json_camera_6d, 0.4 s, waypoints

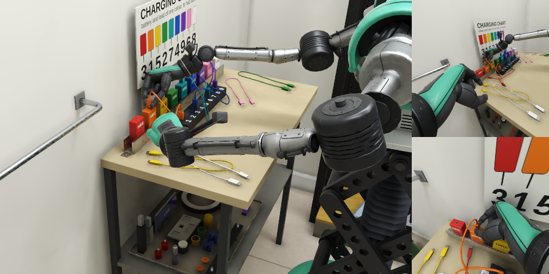R -167 -104 1448, -35 93 -12, -92 -32 22, 0, tips 15 36 124, 16 57 125, 6 45 63, -10 43 56, -22 42 50. L -60 8 1148, 17 39 91, 52 75 -41, 14, tips 15 -26 124, 15 -67 126, 6 -44 74, -10 -40 66, -21 -39 60. Base. Camera 744, 4 -87 -50
{"right": {"position": [-0.167, -0.104, 1.448], "rotation": [-0.171, -0.184, -0.968, -0.922, -0.316, 0.223], "gripper": 0.000, "thumb": [0.015, 0.036, 0.124], "index": [0.016, 0.057, 0.125], "middle": [0.006, 0.045, 0.063], "ring": [-0.010, 0.043, 0.056], "little": [-0.022, 0.042, 0.050]}, "left": {"position": [-0.060, 0.008, 1.148], "rotation": [0.840, -0.537, 0.076, 0.516, 0.749, -0.415], "gripper": 0.014, "thumb": [0.015, -0.026, 0.124], "index": [0.015, -0.067, 0.126], "middle": [0.006, -0.044, 0.074], "ring": [-0.010, -0.040, 0.066], "little": [-0.021, -0.039, 0.060]}, "base": [0.000, 0.000, 0.000]}

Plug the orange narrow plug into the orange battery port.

{"right": {"position": [-0.165, -0.103, 1.448], "rotation": [-0.198, -0.181, -0.963, -0.915, -0.319, 0.248], "gripper": 0.000, "thumb": [0.016, 0.063, 0.113], "index": [0.021, 0.032, 0.113], "middle": [0.006, 0.045, 0.063], "ring": [-0.011, 0.042, 0.056], "little": [-0.022, 0.042, 0.051]}, "left": {"position": [-0.061, 0.009, 1.149], "rotation": [0.840, -0.538, 0.076, 0.517, 0.748, -0.415], "gripper": 0.014, "thumb": [0.015, -0.026, 0.124], "index": [0.015, -0.067, 0.126], "middle": [0.007, -0.043, 0.074], "ring": [-0.010, -0.040, 0.066], "little": [-0.021, -0.039, 0.060]}, "base": [0.000, 0.000, 0.000]}
